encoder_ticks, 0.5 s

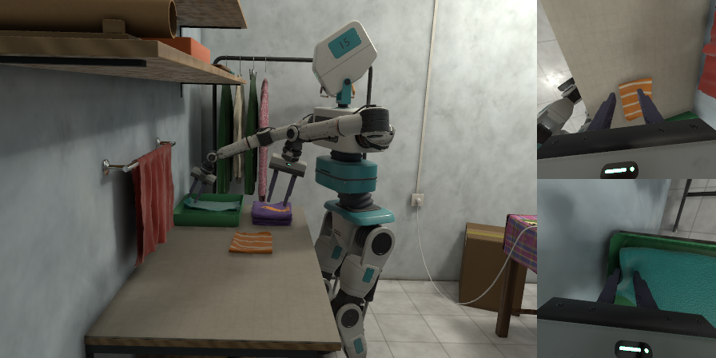R joints 65 54 -88 34 -81 42 88, 583 -644 770, 40 -15 -90, -84 32 -43, 32. L joints 111 53 -114 123 -89 63 136, 422 164 955, 19 -19 -96, 90 -37 25, 50. Torso joints 375. Base. Camera 997 1556 1349, -35 -91 -20, -93 36 3
2784,2665,1044,2433,1122,2524,3050,32,3315,2647,754,3452,1036,2768,3600,50,375,0,0,2048

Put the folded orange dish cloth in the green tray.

2841,2702,1029,2491,1085,2583,3072,32,3315,2647,754,3452,1035,2768,3600,50,375,0,0,2048
